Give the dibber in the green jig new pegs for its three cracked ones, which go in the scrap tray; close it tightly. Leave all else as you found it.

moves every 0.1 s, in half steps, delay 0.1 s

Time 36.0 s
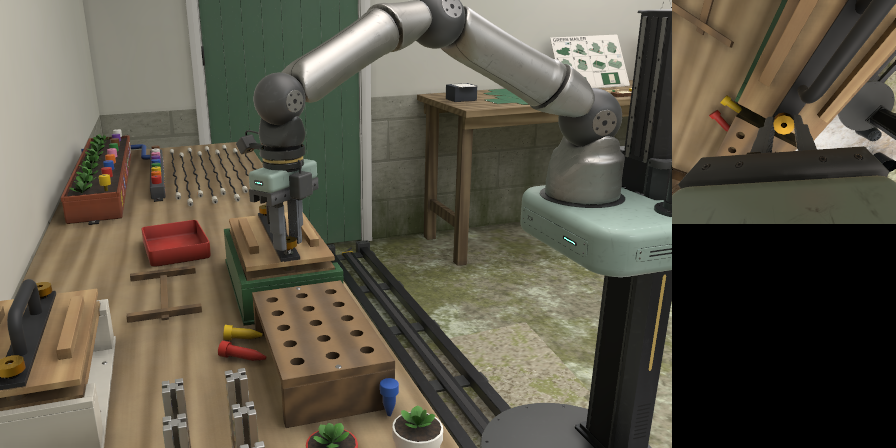C520 R481597495500600499561500580027e547513552

hold
hold
hold
R500484500
R501462502500502500500
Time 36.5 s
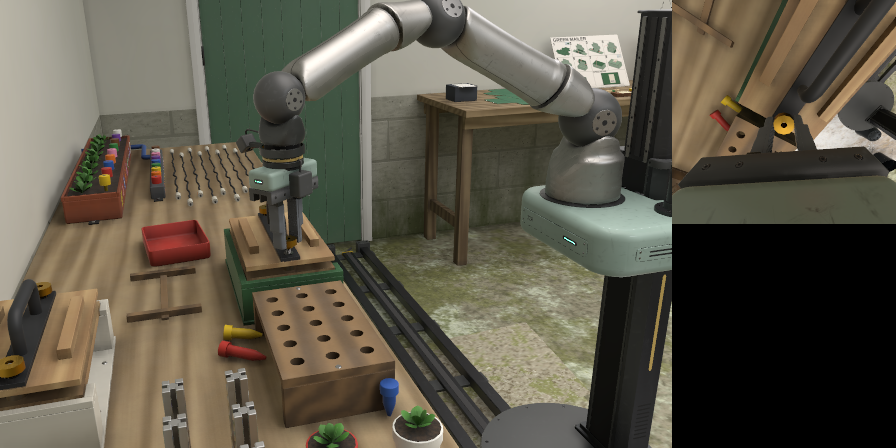C520 R481597495500600500561500579027e547513552

R502430506500510500500
R503412513500520500500
R504414527500536500500e522464518
R503428544502552499500
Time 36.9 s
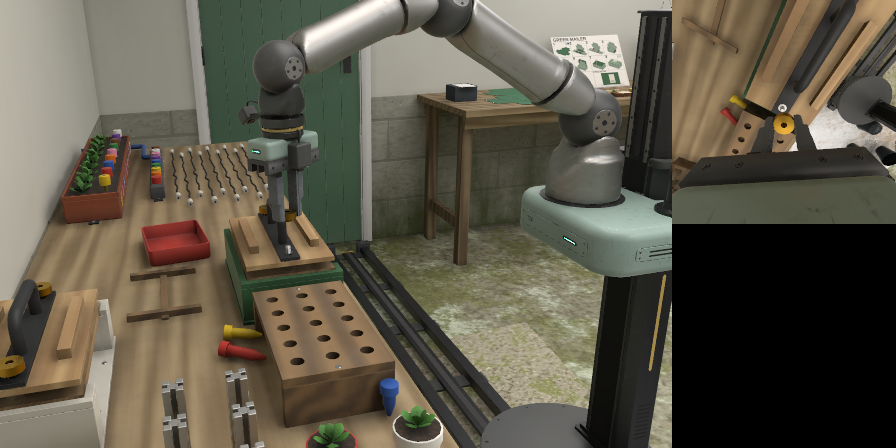C520 R481581497500600500570500572027e552506554

R498450564502570499500
R492470579500584500500
R482492595500594500500
R472510605500598500500
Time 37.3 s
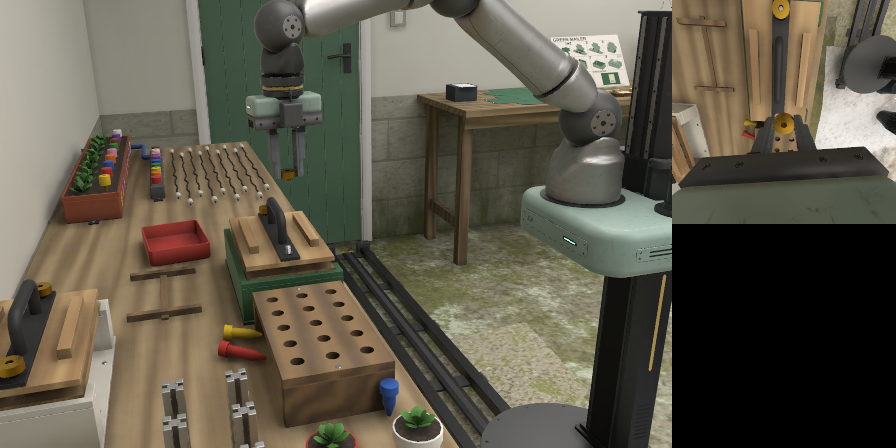C520 R480571510500600500595500531027e556500559

R465526609500600500500
R462536611500602500500
R458546607502600499500
R455554603502600499500
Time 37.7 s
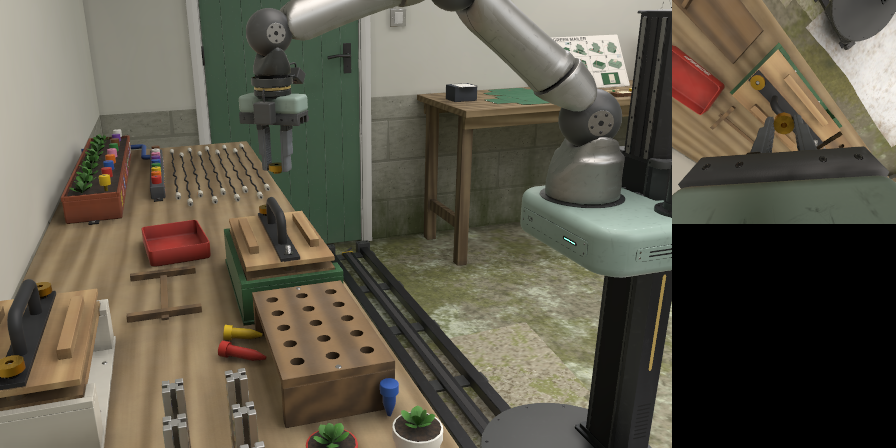C520 R473576534500600500590500456027e556499565

R454560599500600500500
R456566595501600502500
R460574587501602502500
R464580576501598502500
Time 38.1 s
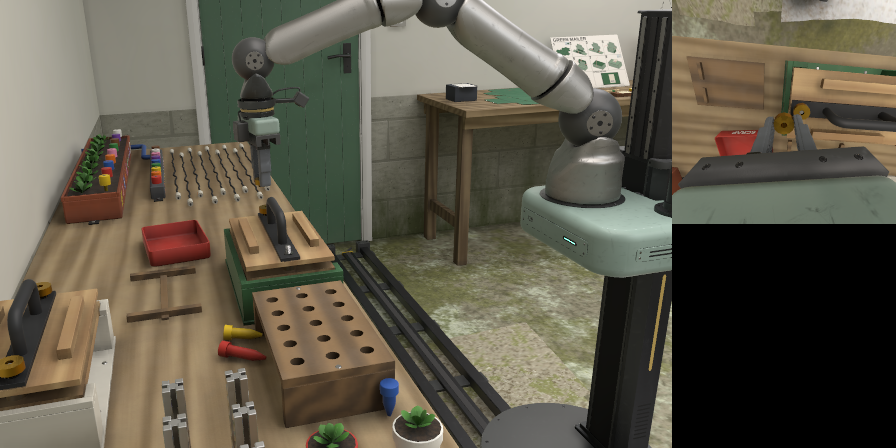C520 R463589556501600500533500406027e549507569

R471588562500584500500
R477592547500566500500
R487588529501540502500
R494576512501518502500
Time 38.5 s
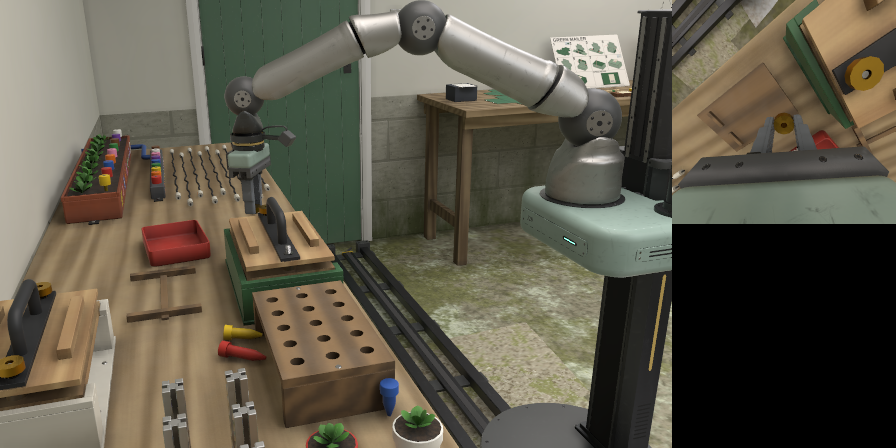C520 R456609570501600500470500405027e541520572

R500556503
R498536501
R500516500
R500504500498500501500
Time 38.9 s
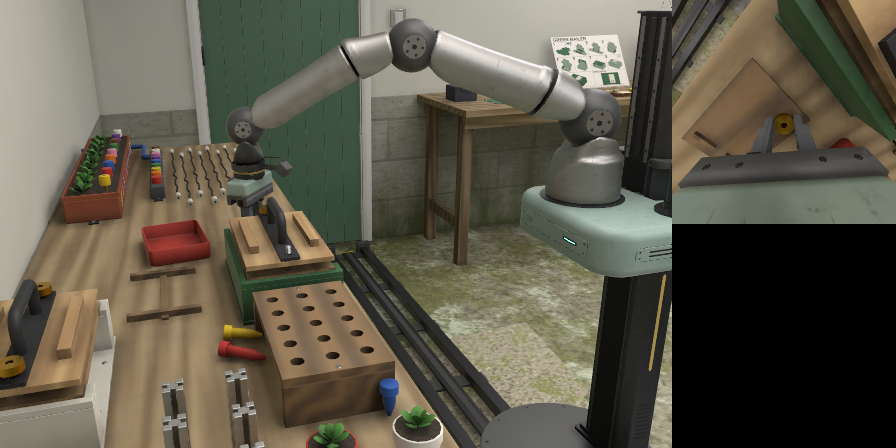C520 R456622572500600500462500407027e538527572

hold
hold
R500498500500500500515
hold
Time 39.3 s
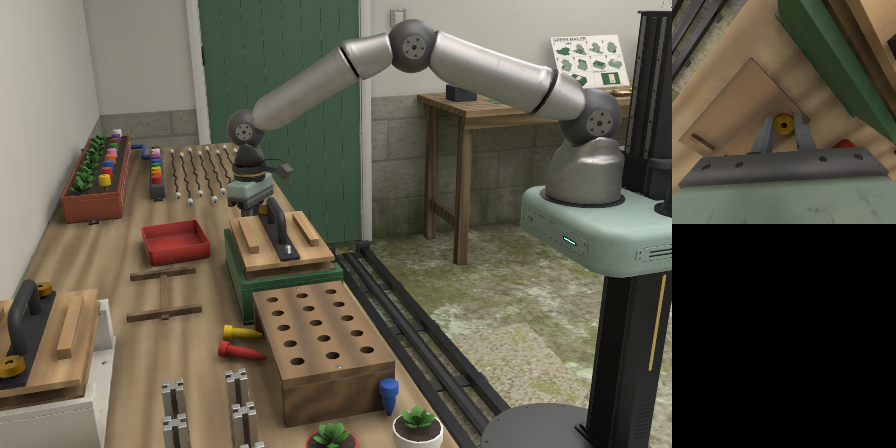C520 R456623572500600500462500408027e538526572

R500500500
hold
hold
hold
R500484500
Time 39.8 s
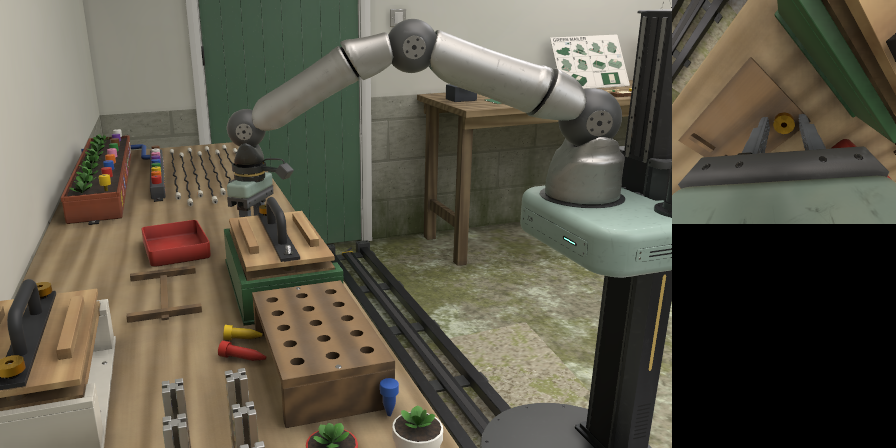C520 R456623572500600500462500408042e538526572

R502466499500502500500
R502452493500516500500
R504450486500536500506
R508448478500562500500
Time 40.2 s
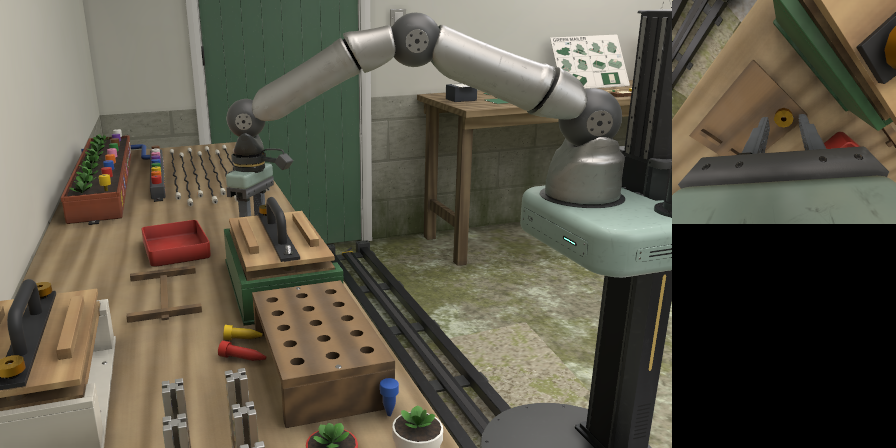C520 R456615571500600500454500411042e541521570

R513446471502584499500e519466472
R515444465500596500500
R515446462500600500500
R517448458499602498500
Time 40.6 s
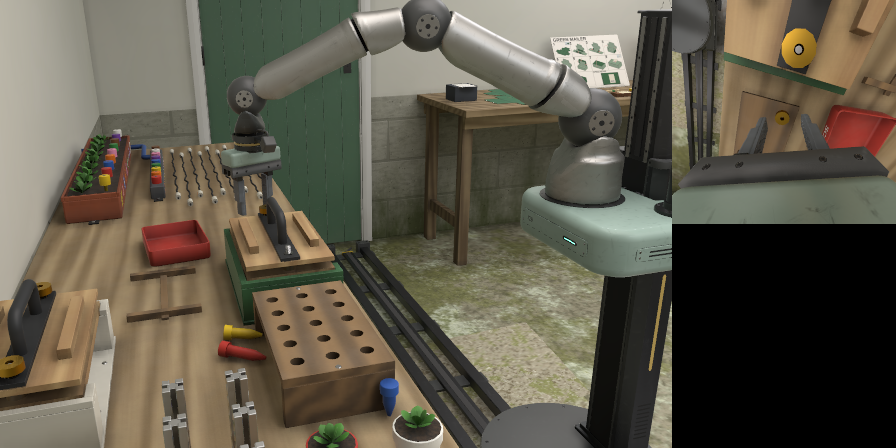C520 R459603565499600500409499458048e545513563

R519450454500602500500
R520454455500600500500
R520460455500600500500
R517468458500594500500
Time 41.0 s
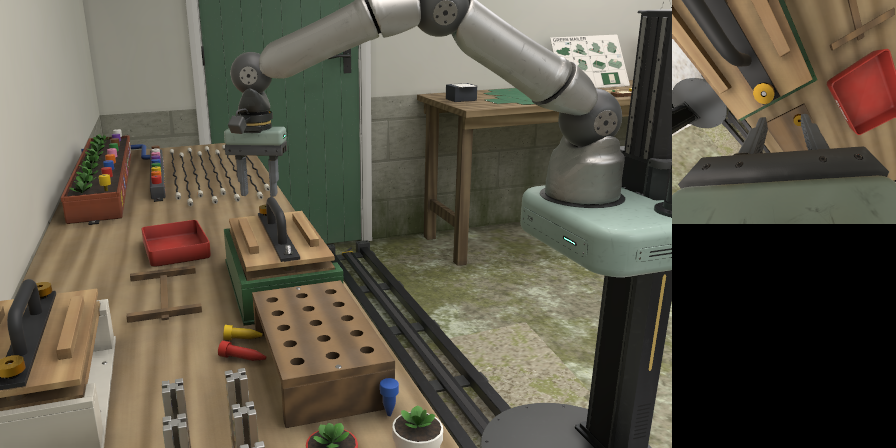C520 R463592554500600500406500533048e551507553

R517476461500580500500
R512484470500556500500
R508492478500534500500
R505498491502516499500
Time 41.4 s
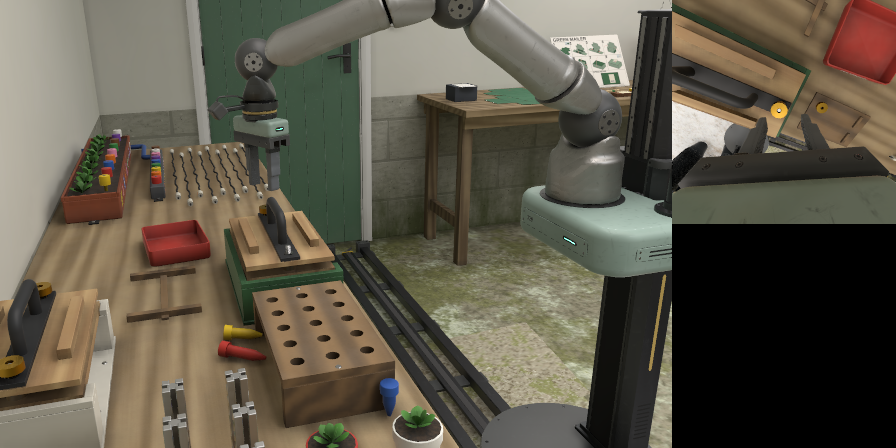C520 R466587547499600500436499576048e554505547

hold
hold
hold
hold
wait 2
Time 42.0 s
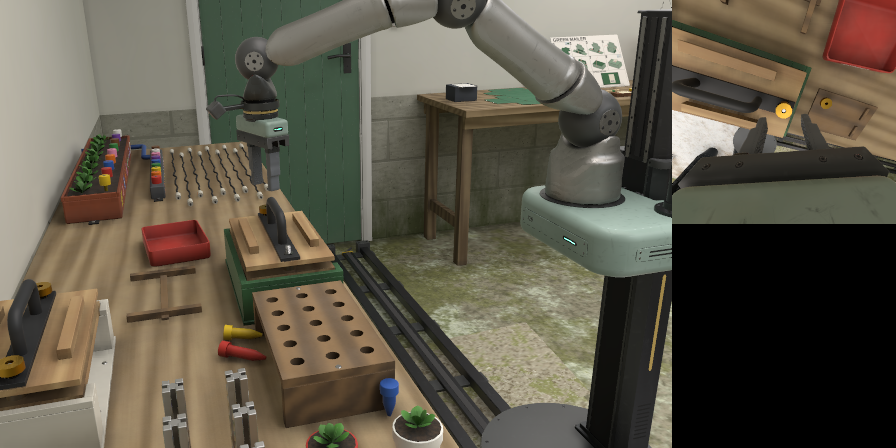C520 R467587546500600501439499579048e554505546

R499516498
R499534498
R500544500
R500542500497500500500
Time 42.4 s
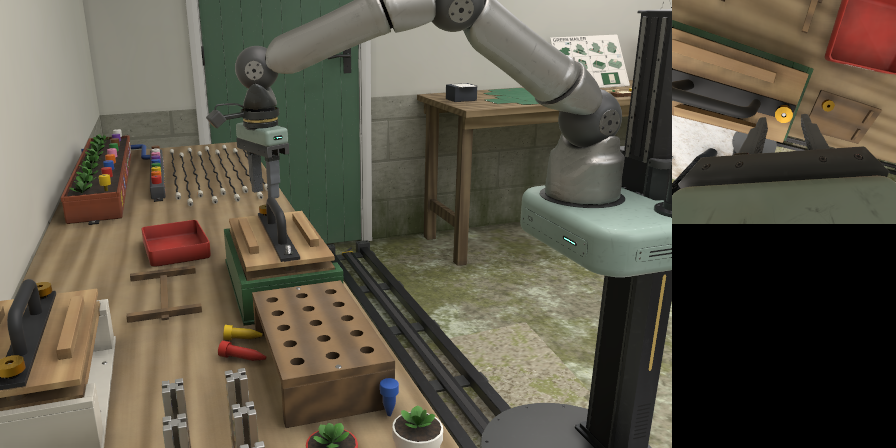C520 R467592546500600501439499579048e553506546

R500536500
R500528500500500500500
R500514500
hold
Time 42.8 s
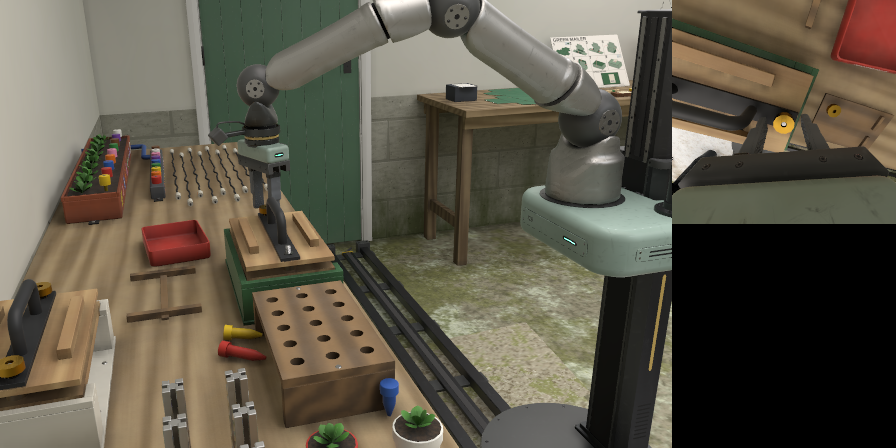C520 R467599546500600500439500579048e551509545

hold
hold
R500500500500500500471
hold
hold
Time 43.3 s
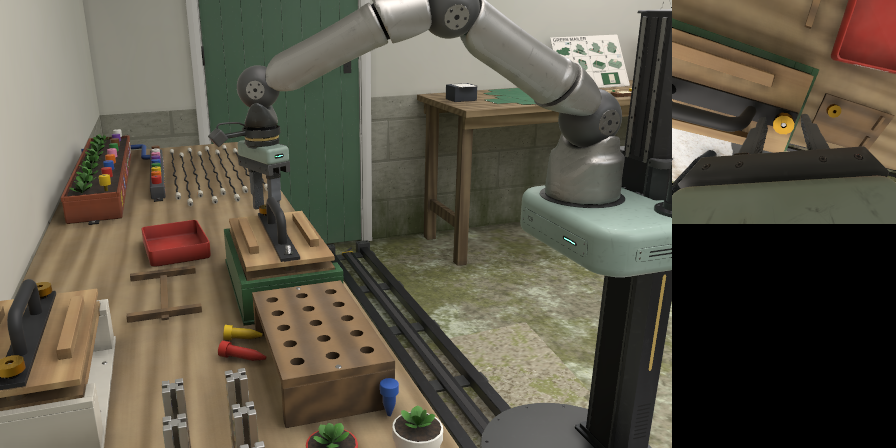C520 R467599546500600500439500579031e551509545

hold
R500500500500496500500
R500500500500470500500
R500500500500440500490
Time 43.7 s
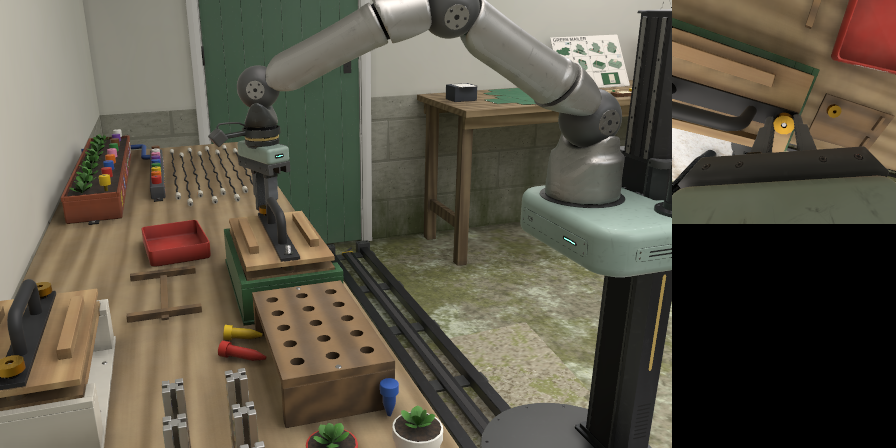C520 R467599546500600500435500576027e551509546

R500500500500416500500
R500500500500398500500
R500500500500390500500
R500500500500390500500
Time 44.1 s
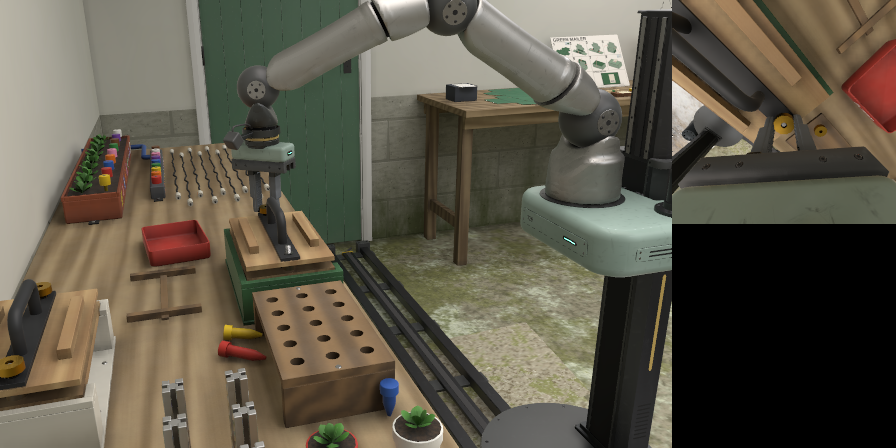C520 R467599546500600500402500519027e551508551

R500500500500390500500
R500500500500390500500
R500500500500390500500
R500500500499390498500
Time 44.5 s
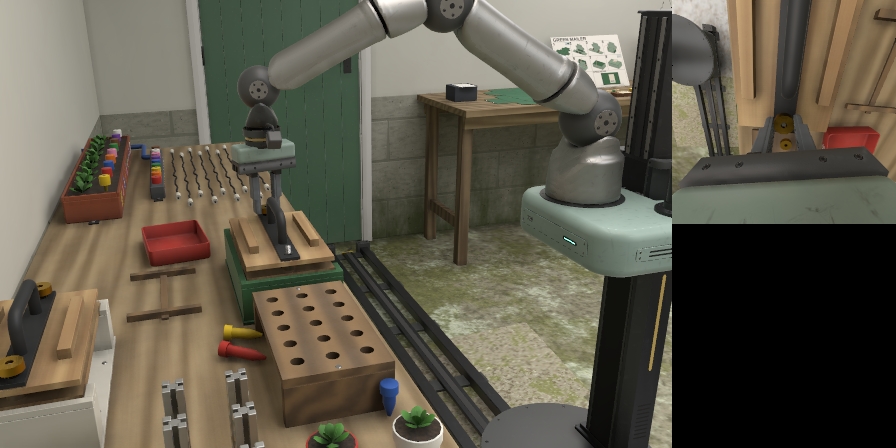C520 R467599546500600500421500439027e550507557

R499500498499390498500
R499500498500390500500
R499500498500390500500e493504536
R500500500500390500500
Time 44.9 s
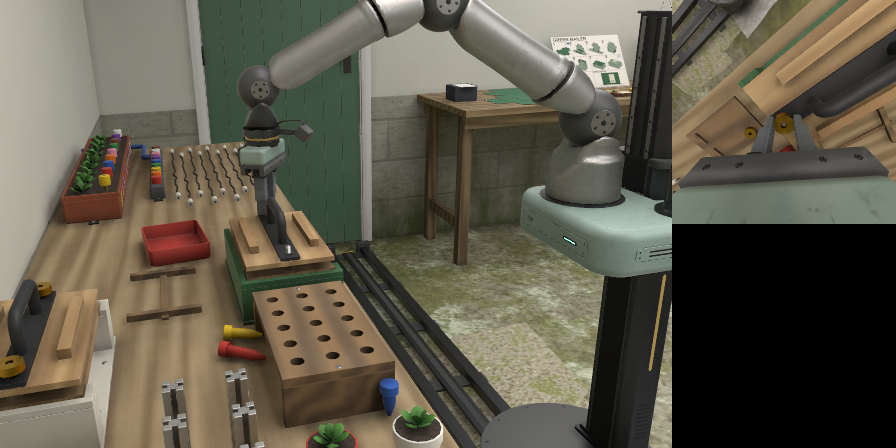C520 R467599546500600500483500401027e549507561

R500500500499390498500
R500500500499390498500
R502500499499390498500
R502500499500390500500
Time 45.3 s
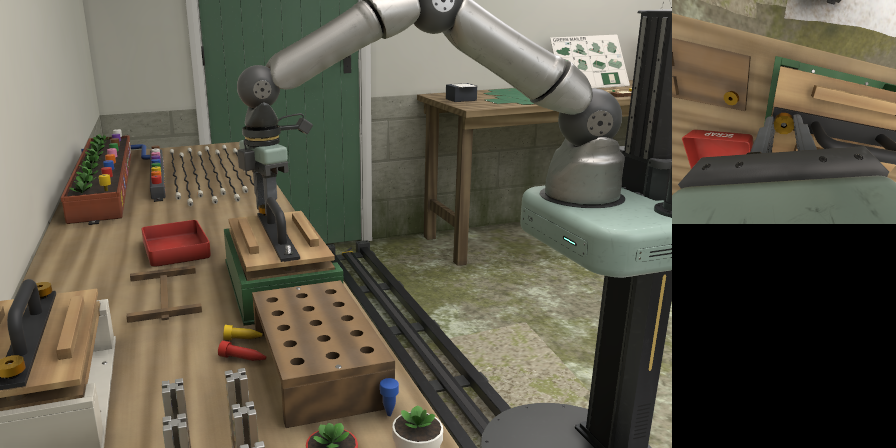C520 R467599546500600500570500429027e548509570

R502500499500390500500
R502500499499390498500
R500500500499390498500
R500500500499390498500
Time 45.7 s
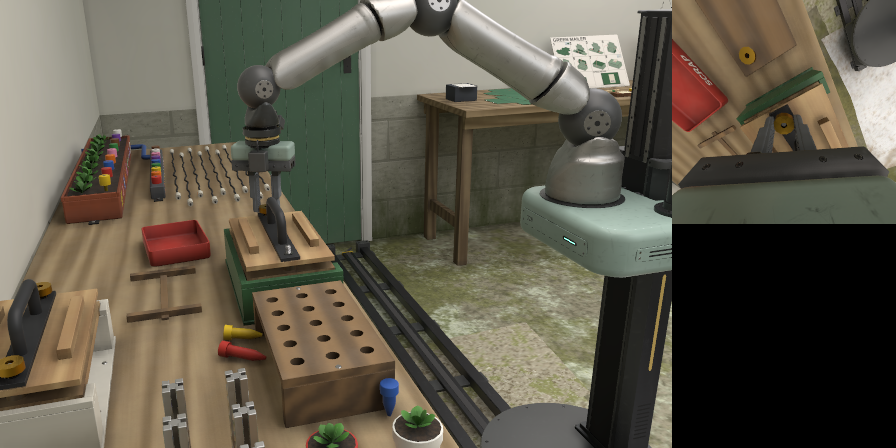C520 R467599546500600500600500495027e547510574

R502500499499390498500
R502500499500394500500
R502500499500408500500
R500500500500428500500
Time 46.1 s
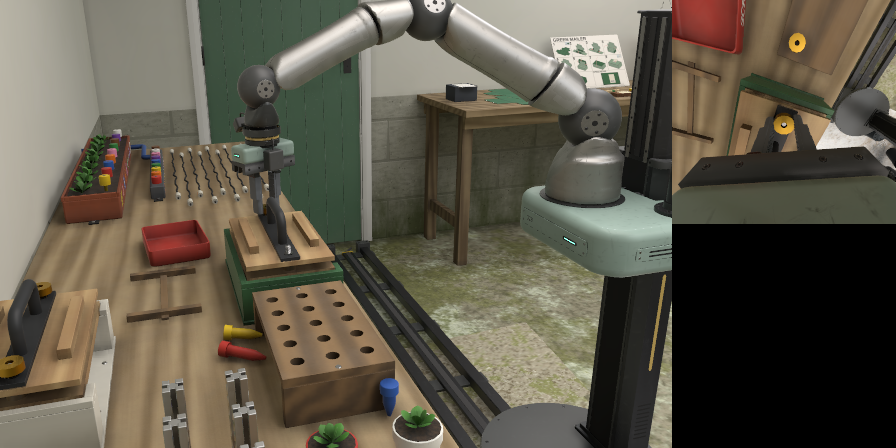C520 R467599546500600500564500577027e546513581

R500500500500458500500
hold
hold
R500500500500500500512
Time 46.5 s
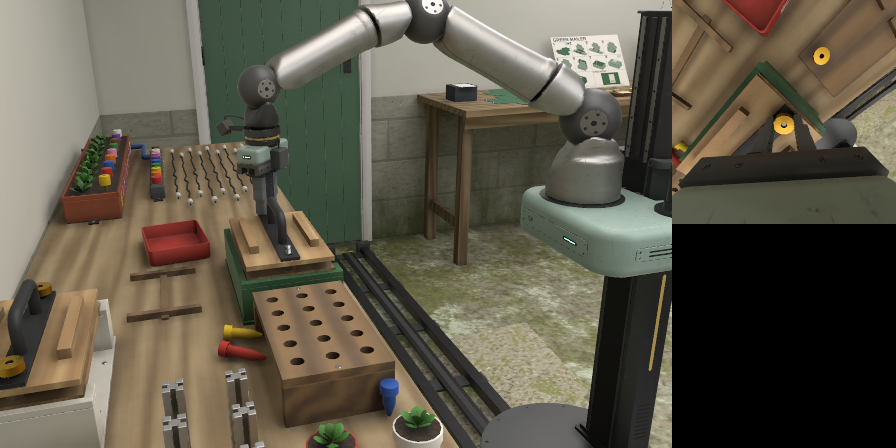C520 R467599546500600500542500591027e545514582

hold
hold
hold
R500500500500506500500
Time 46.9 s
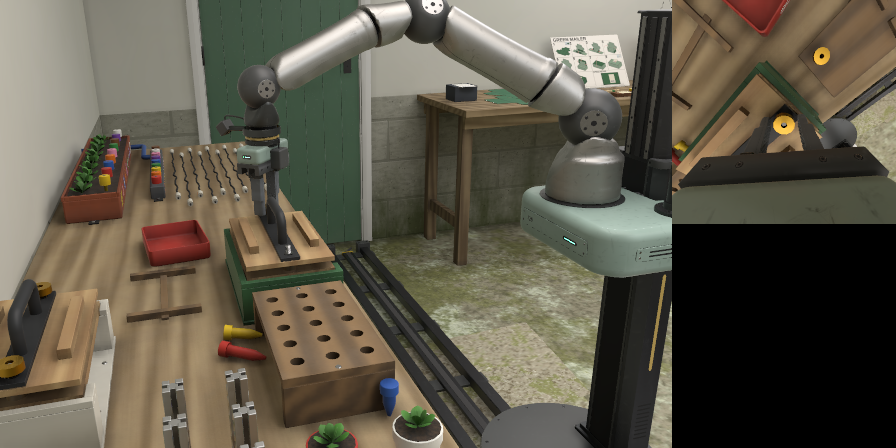C520 R467599546500600500542500591039e546514582

R500500500500532500500
R499500498500562500500
R499500498500590500500e503492485
R500500500500608500500
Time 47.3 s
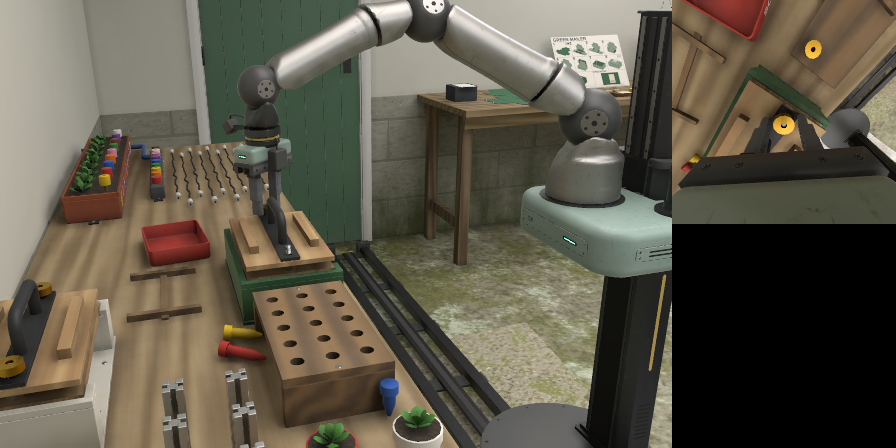C520 R467599546500600500570500572039e546512579

R501500502500616500500
R502500499500616500500
R500498500500616500500
R500500500499616498500
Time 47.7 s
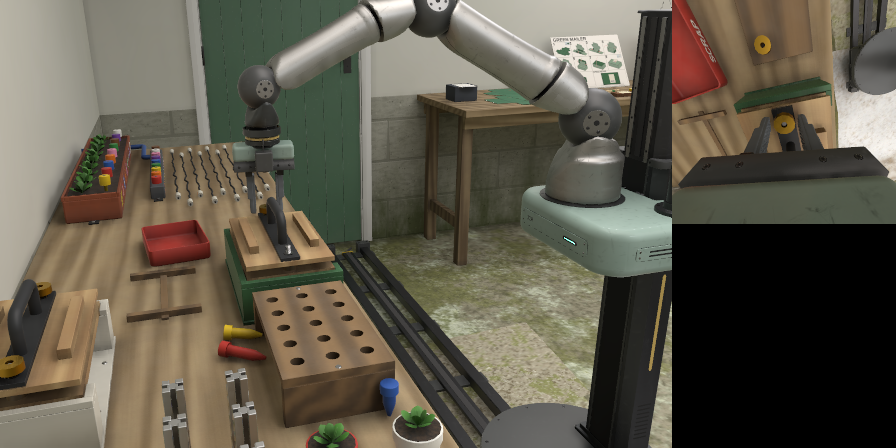C520 R467599546499600500600501503039e547510575

R500500500500616500500
R500500500502616499500
R500500500500618500500
R500500500500618500500
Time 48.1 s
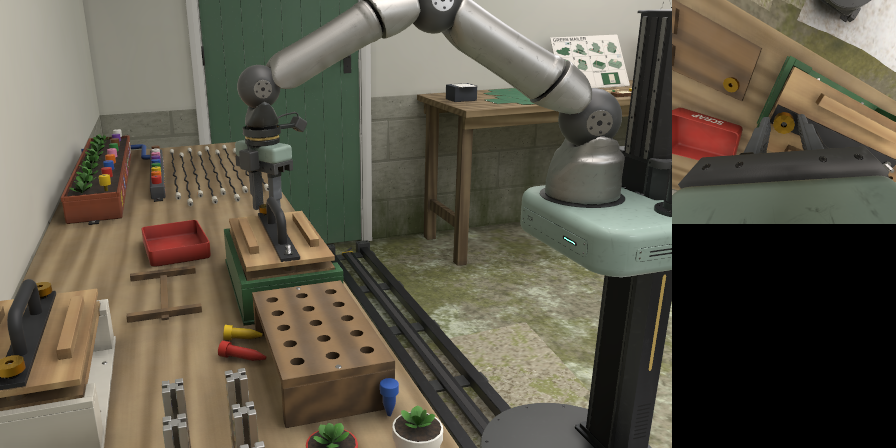C520 R467599546500600500556500417039e549508566

R500500500500616500500
R500500500500616500500
R501500502500616500500e504498479
R500500500500616500500
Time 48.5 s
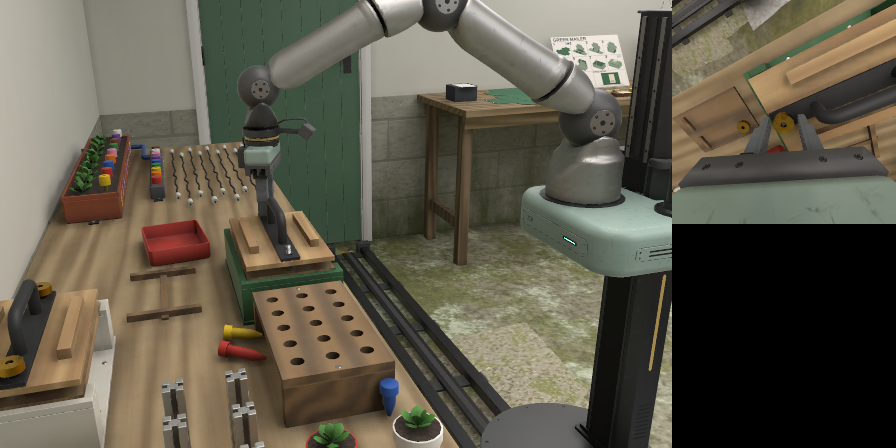C520 R467599546500600500481500402039e549507561

R500500500500616500500
R500500500500616500500
R500500500500616500500
R500500500500618500500
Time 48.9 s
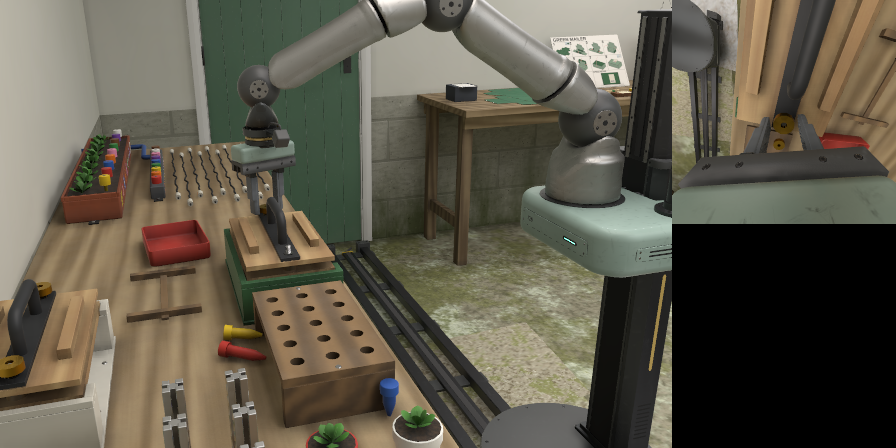C520 R467599546500600500407500464039e551507554

R500500500500616500500
R500500500500616500500
R500500500500616500500
R500500500500612500500
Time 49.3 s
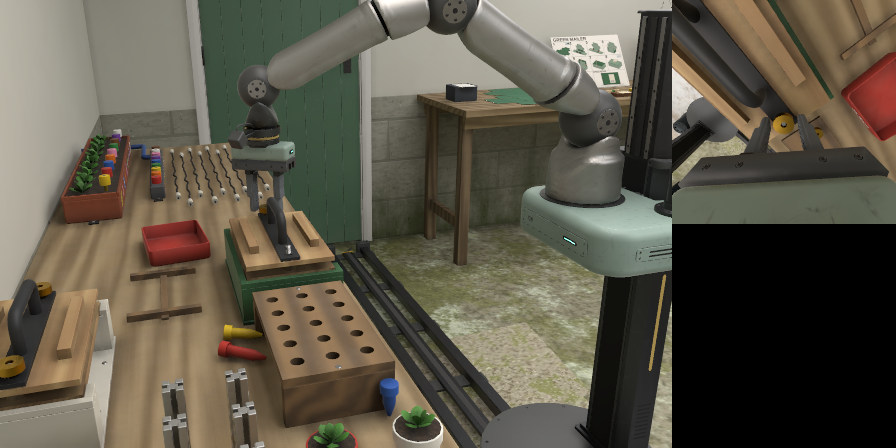C520 R467599546500600500414500550039e551508547

R500500500500598500500
R500500500500578500500
R500500500502544499500
R500500500502514499484
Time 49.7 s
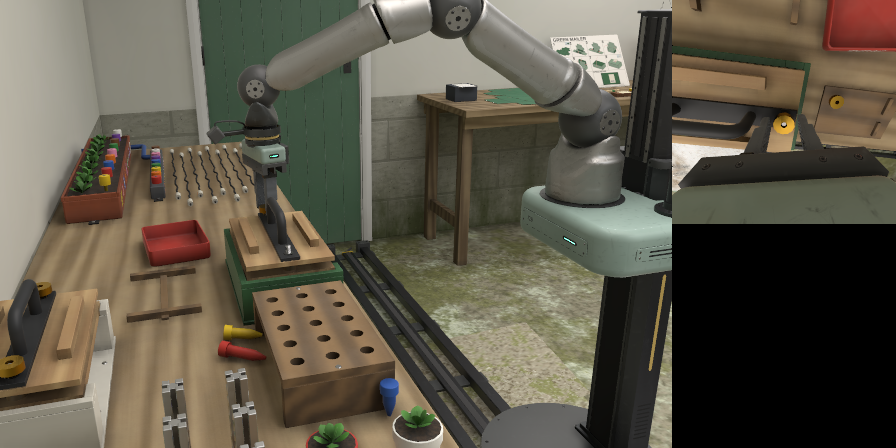C520 R467599546500600500464500593039e552510543

R500502500500500500500
hold
hold
R500500500500494500500
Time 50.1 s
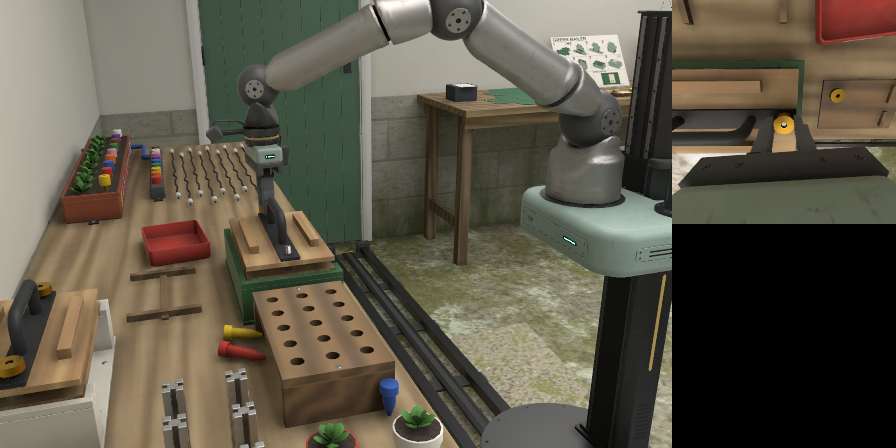C520 R467599546500600500466500594027e552510543

R500500500500468500500
R501500502500438500500
R501500502500412500500
R501502502500392500500
